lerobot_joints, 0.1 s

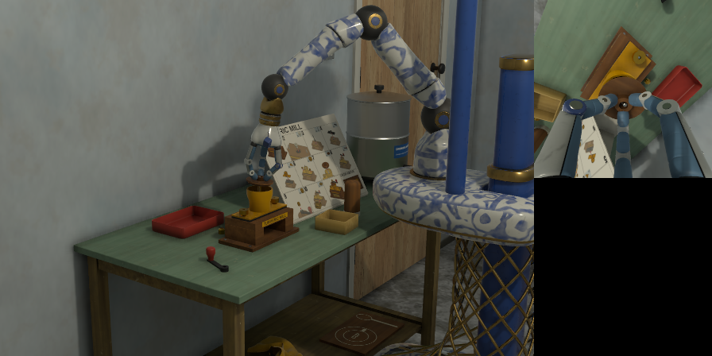R joints -33 33 18 97 -16 44 51, 427 373 185, 12 10 -99, 98 11 13, 19, tips 0 -18 145, 15 9 146, -15 9 146. Torso joints 528. Base. Camera -855 2074 750, 57 -78 -26, -80 -60 0
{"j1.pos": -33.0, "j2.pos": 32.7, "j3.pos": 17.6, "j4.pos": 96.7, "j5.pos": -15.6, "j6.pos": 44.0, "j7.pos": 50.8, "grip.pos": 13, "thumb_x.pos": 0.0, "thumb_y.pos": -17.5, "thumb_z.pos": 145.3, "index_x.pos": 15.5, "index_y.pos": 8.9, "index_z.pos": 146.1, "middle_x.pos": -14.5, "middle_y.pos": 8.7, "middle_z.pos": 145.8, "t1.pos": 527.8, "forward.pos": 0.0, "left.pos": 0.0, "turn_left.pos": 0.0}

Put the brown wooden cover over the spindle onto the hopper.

{"j1.pos": -33.0, "j2.pos": 33.2, "j3.pos": 17.5, "j4.pos": 95.9, "j5.pos": -15.7, "j6.pos": 44.2, "j7.pos": 50.7, "grip.pos": 3, "thumb_x.pos": 0.0, "thumb_y.pos": -3.8, "thumb_z.pos": 138.4, "index_x.pos": -5.6, "index_y.pos": -2.1, "index_z.pos": 134.0, "middle_x.pos": 5.3, "middle_y.pos": 0.2, "middle_z.pos": 134.7, "t1.pos": 527.8, "forward.pos": 0.0, "left.pos": 0.2, "turn_left.pos": 0.0}
